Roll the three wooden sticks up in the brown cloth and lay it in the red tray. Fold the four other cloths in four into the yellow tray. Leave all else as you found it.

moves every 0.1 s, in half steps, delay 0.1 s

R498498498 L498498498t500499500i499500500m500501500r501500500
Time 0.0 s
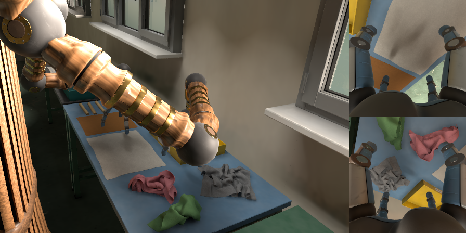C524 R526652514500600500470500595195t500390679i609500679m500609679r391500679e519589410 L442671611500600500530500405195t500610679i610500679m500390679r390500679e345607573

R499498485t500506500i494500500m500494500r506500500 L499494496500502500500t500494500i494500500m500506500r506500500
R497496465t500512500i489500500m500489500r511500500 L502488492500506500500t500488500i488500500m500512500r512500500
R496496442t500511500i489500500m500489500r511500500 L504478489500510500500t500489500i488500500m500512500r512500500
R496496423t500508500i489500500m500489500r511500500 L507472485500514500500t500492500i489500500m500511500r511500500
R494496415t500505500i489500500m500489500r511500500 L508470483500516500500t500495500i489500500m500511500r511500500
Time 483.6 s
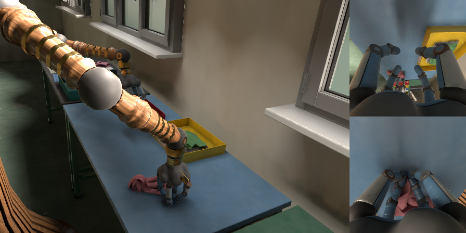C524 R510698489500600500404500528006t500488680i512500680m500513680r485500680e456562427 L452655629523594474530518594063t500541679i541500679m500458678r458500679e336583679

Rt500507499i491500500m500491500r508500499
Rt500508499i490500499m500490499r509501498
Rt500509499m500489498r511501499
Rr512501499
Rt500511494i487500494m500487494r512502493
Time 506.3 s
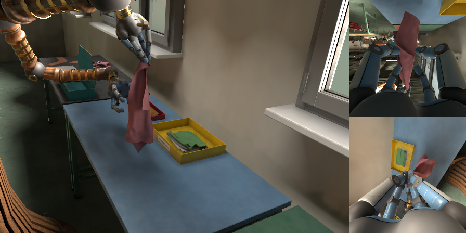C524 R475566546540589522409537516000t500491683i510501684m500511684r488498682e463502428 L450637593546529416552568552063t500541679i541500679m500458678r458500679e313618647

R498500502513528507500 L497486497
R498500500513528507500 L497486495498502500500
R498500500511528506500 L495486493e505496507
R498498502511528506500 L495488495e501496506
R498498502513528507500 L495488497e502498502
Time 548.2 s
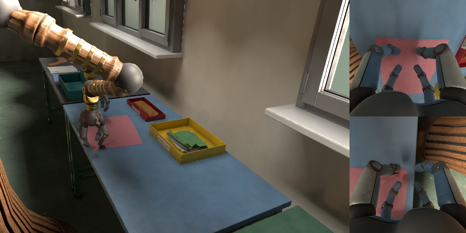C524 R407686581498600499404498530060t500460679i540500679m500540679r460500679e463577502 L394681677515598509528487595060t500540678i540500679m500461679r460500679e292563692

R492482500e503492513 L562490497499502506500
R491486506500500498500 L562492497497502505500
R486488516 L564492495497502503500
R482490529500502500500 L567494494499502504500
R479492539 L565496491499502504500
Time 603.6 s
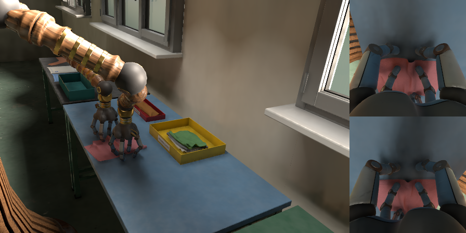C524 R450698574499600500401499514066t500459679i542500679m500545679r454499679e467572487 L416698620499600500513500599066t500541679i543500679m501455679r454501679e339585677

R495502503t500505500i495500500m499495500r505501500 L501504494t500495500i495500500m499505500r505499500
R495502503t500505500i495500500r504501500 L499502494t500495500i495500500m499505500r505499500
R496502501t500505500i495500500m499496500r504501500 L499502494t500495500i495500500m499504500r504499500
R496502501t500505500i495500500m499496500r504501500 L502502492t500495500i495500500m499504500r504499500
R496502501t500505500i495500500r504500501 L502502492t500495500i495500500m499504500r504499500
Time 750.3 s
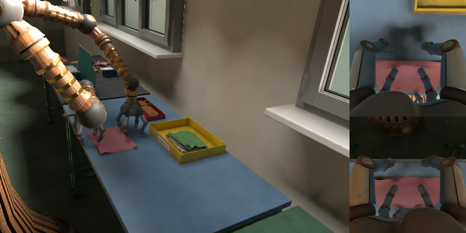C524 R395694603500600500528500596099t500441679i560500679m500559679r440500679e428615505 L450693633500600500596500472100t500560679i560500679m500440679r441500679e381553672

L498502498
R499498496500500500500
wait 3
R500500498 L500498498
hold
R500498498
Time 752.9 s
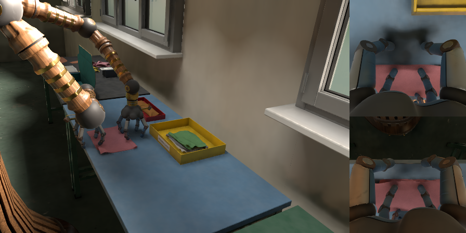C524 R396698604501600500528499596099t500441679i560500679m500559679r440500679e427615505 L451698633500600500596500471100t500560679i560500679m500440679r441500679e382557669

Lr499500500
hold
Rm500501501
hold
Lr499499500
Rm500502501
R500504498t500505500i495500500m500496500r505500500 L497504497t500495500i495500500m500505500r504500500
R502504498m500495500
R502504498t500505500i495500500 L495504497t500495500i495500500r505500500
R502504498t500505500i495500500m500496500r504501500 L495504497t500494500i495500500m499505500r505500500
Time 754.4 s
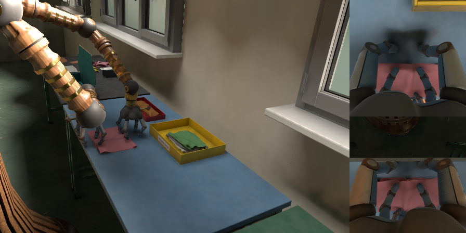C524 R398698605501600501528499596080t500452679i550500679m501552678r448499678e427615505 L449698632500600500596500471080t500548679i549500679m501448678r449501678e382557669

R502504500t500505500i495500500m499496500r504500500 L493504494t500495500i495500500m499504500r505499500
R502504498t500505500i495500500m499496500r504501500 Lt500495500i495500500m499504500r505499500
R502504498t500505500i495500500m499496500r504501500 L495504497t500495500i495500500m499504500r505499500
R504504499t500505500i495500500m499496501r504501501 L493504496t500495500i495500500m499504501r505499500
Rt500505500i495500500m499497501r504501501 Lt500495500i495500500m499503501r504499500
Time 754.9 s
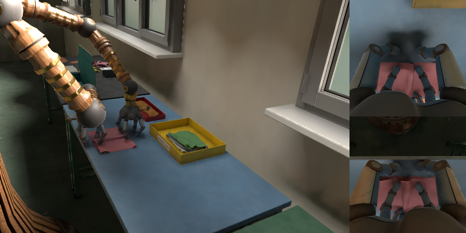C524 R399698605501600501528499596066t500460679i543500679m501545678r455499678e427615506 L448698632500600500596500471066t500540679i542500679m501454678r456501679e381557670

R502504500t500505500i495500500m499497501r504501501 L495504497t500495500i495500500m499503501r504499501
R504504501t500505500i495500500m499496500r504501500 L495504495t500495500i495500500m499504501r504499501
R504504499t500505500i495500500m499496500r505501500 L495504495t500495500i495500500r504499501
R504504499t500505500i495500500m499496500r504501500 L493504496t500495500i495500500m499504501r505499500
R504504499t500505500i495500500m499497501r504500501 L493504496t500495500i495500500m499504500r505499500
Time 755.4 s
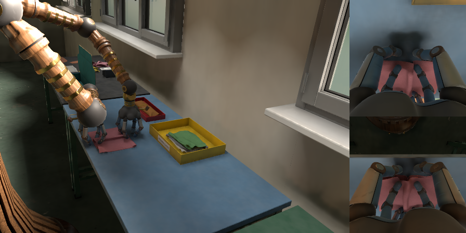C524 R400698606501600500528499596052t500468679i535500679m501539678r461500678e428614506 L447698631500600500596500471051t500532679i535500679m501461678r463501679e381557670

R502504500t500505500i495500500m499497501r503500501 L495504497t500495500i495500500m499504500r504499500
R502504500t500505500i495500500m499497501r503501501 L495502497t500495500i495500500m499503501r504499501
R504504499t500505500i495500500m499496501r504501501 L493502496t500495500i495500500m499503501r504499501
R504504499t500505500i495500500m499496501r504501501 L493504496t500494500i495500500m499503501r504499501
R504504499t500505500i495500500m499496501r504501501 L495504497t500494500i494500500m498504501r505499500
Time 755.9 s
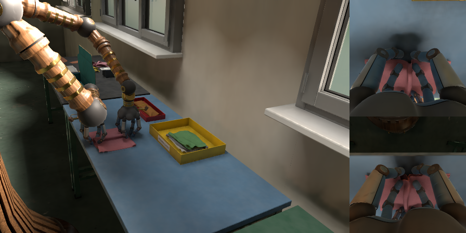C524 R401698606501600500528499596037t500476679i528500679m501533678r468499678e428614507 L446698630500600500596500471036t500524679i527500679m502467678r470501679e380557671

R504504499t500505500i495500500m499496500r505501500 L495504497t500494500i494500500m498504501r505499500
R504504499t500505500i495500500m499496500r505501500 L493504496t500494499i494500499m499504500r505499500
R502504500t500505500i495500500m499496501r504501501 L493504496t500494500i494500500m499504501r504500501
R502504500t500505500i495500500m499497501r504501501 L495504497t500495500i495500500m499503501r504499501
R504504499t500505500i494500500m499496501r504501501 L495504497t500495500i495500500m499503501r504499501
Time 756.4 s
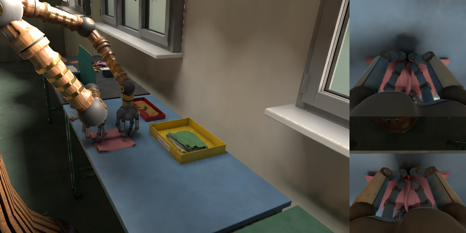C524 R402698607501600500528500596022t500484679i521500679m501525678r476499678e428614507 L445698630500600500596500471020t500514679i519500679m501475678r478501678e380557671

R504506499t500506499i494500499m499496500r505501500 L493504496t500494499i494500499m499504500r505499500
Rt500506499i494500499m499496500r505500500 Lt500494500i494500500m499504501r505499500
R500504498t500506499i494500499m500496500r505500500 L496504499t500494500i494500500m499504501r505499501
Rt500501499i494500499m500496500r505500500 Lt500493500i494501499m499504500r505500500
Ri498500499m500495500r506499500 Lt500493499i492501499m499505499r506500499
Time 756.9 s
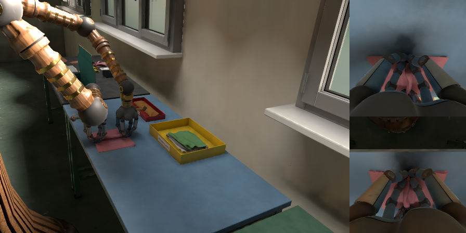C524 R403698607501600500528500596012t500489680i516500680m500520679r482501679e429613507 L444698629501600500596499471007t500508680i513499680m501481679r484500680e380557671

Rm500494499r501499499 L496506499i490501500m500506500r507500499
Rm501494499 Li490502499r508501499
R498506498t500503499i495500498m500497499r504500499 L494506499i490502498m500506500r509501500
Rt500506496i490500495m501493496r509500496 Lt500493497m500508499r511500499
Rt500510495i486500493m501489494r514500494 Lm500509498r511500497
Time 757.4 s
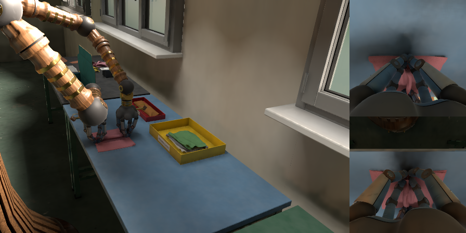C524 R403698608501600500528499596010t500487680i516500680m499517680r483500680e429613507 L444697629501600500596499471004t500509683i510499684m500484681r487500683e380556672

Rt500511494i484501491m501486492r516500492 Lm499512499r507500497
Lt500490496i490500496m498511497r510499496
Lt500486494i484500493m499514492r516499493
L498510498t500481491i478500489m499517488r523498489
Lt500481491i477500488m499519487r524498488
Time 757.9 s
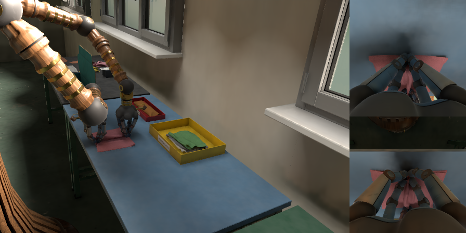C524 R403698607501600500528500596009t500488679i515500680m500516679r485500679e429613507 L444697629500600500596500471003t500510684i511500684m501487683r489502684e379556672

hold
hold
hold
hold
hold
hold
hold
hold
hold
hold
hold
hold
Lt500482491
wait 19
R498496498 L498500500
R498488498 L498490500
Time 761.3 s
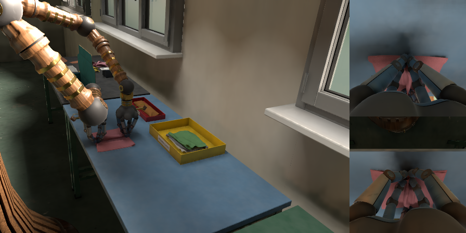C524 R403698607501600500528500596008t500488679i515500680m500516679r485500679e429613507 L444697629501600500596499471003t500509683i510499684m503486682r490500684e379556672

R500478498 L498478500
R498468498500500502500 L497466497500500502500
R498466498 L497462497
R498468498 L498464498
R498468498 L498466498
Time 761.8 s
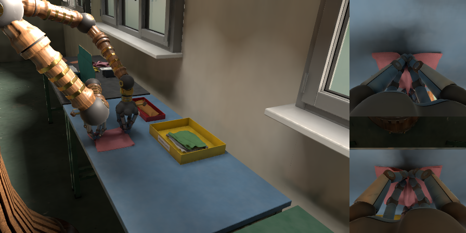C524 R403691608500600500528500596006t500489679i514501679m502514678r485501680e430613507 L444690629500600500596500471002t500509683i510499684m503487682r490500684e379552674

R498466498m498489494 L498466498e503478505
R498466498 L500464500e505476503
R498466498 L498464498
R498466498 L498464498
R500466498e515490505 L499466496
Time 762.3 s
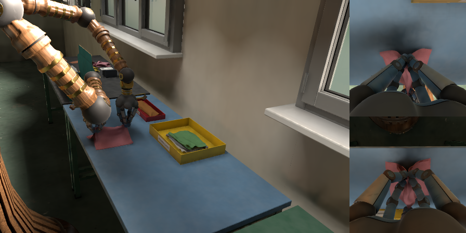C524 R403681607499600500528500596006t500489679i514501679m502514678r485501680e432611507 L443680630500600500596500471002t500509683i510499684m503487681r490500684e378544677

R500466498e515490505 L500466498
R498466498e511492506 L500466498m497519489
R499466496e509492506 L498464498
R500466498e509490506 L498464498
R498464498e509490506 L500464498
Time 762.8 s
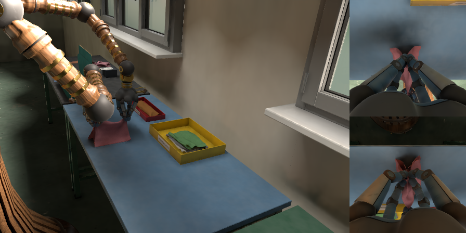C524 R403672607500600500528500596006t500489679i514501679m502514678r485501680e435609508 L444671630500600500596500471002t500509683i510499684m503487681r490500684e377538679

R498464498e509490506 L500464498
R498466498e509492508 L500466498
R499466496e509492508 L499466496
R499468496e509492506 L498468498
R498472498e509490508 L500472498
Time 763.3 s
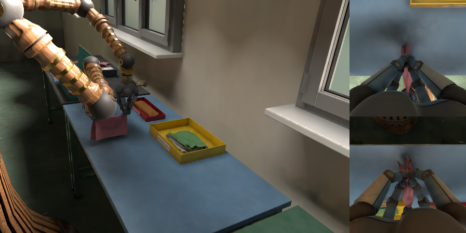C524 R403662607500600500528500596006t500489679i514501679m502514678r485501680e437607510 L444661629500600500596500471002t500509683i510499684m503487681r489500684e376531681

R498478498 L501480496
R500484498 L500486498
R500492498 L498492498
hold
hold
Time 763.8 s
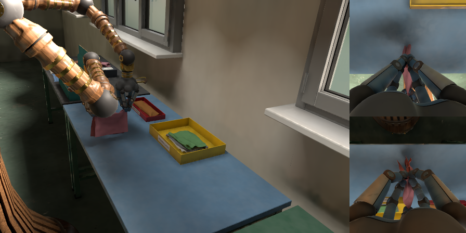C524 R403658607500600500528500596006t500489679i514501679m502514678r485501680e438606511 L444657630500600500596500471002t500509683i510499684m503487681r490500684e375528682

hold
hold
hold
hold
hold
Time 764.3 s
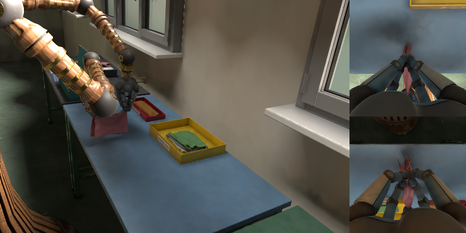C524 R403658607500600500528500596006t500489679i514501679m502514678r485501680e438606511 L444657630500600500596500471002t500509683i510499684m503487681r490500684e375528682

hold
hold
hold
hold
hold
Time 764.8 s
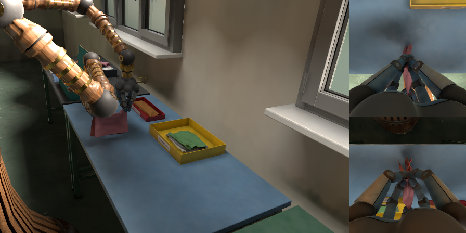C524 R403658607500600500528500596006t500489679i514501679m502514678r485501680e438606511 L444657630500600500596500471002t500509683i510499684m503487681r490500684e375528682

hold
hold
hold
hold
hold
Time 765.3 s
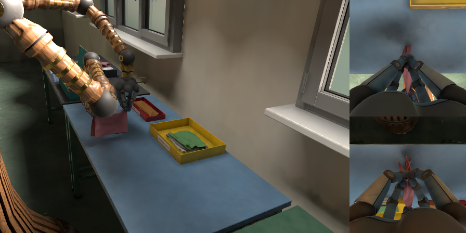C524 R403658607500600500528500596006t500489679i514501679m502514678r485501680e438606511 L444657630500600500596500471002t500509683i510499684m503487681r490500684e375528682

hold
hold
hold
hold
hold
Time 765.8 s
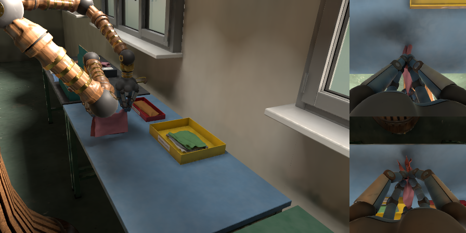C524 R403658607500600500528500596006t500489679i514501679m502514678r485501680e438606511 L444657630500600500596500471002t500509683i510499684m503487681r490500684e375528682

hold
hold
hold
hold
hold
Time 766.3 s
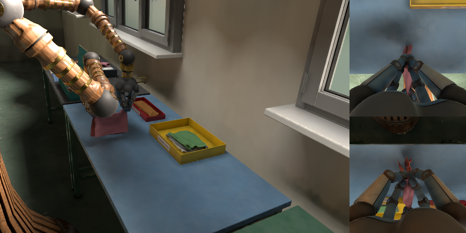C524 R403658607500600500528500596006t500489679i514501679m502514678r485501680e438606511 L444657630500600500596500471002t500509683i510499684m503487681r490500684e375528682

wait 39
R499494494e512490501 L500496498502498500500
R502488492500496500500e525480499 L502494500502496500500
R511482488500492500500e535470497 L506488501500492500500
R517478485500488500500e537468491 L508482502500488498500
R523474480502484500500e543460489 L508474502500484498500
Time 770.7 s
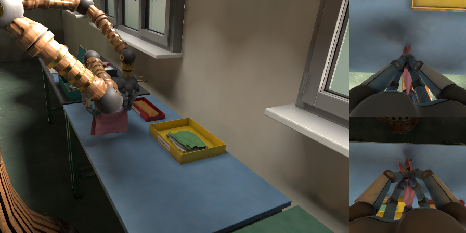C524 R405656606500600500524500597006t500489679i514501679m502514678r485501680e443602511 L445656630500600500597500476002t500509683i510499684m503487681r490500684e375527682

R528470475502480498500e554448485 L510468502500480498500
R537466471500476498500e551450480 L512464503500476498500
R543464470500472498500e543458472 L513464505500472498500
R547470469500470498500 L515470505503470497500
R549476470498470498500 L513476505503470497500e505488497
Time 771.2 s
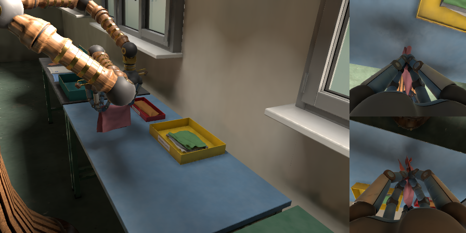C524 R415647599502600502501498600006t500489679i512502678m502514678r485500680e455590505 L449647632502600501600498499002t500509683i510499684m503487681r490500684e374523683

R553480471499470496500 L514480503501470496500e505490497
R557484471501468496500 L514484503501468496500
R557488471501468496500 L512488503501466496500
R559488474499468494500i489498494 L512488501501466494500
R562488477499466494500 L513488499502468492500
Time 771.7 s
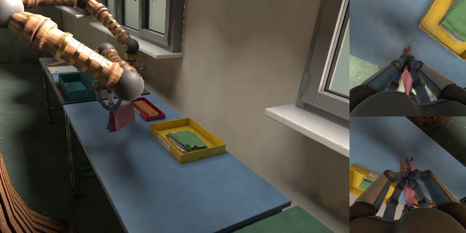C524 R431643592505600503471498596006t500489679i510502677m502514678r485500680e464580494 L453643634505600503595494530002t500509683i510499684m503487681r490500684e374520683

R564492477499466494500 L511490496502468492500e505500497
R566494479500468492500 L511494496499466494500e509502494
R565494481502468492500 L513496495499468494500
R567496484501468494500e513474466 L516498493500468492500
R566500486499468494500e510482471 L514498493500468492500
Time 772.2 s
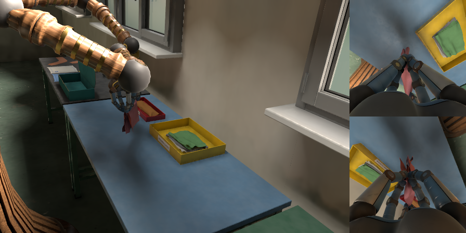C524 R450641587510599506441501581006t500489679i510502677m502514678r485500680e470569483 L457641633510599506580488559002t500509683i510499684m503487681r490499684e375520682

R568500488498468491500e510476480 L514498491499468494500
R570498490498468491500 L515498489499466494500
R571498493498468491500 L515498489500466492500
R571498495500468492500 L515498489498468491500
R568498496500470492500 L519500488498472491500e512514490
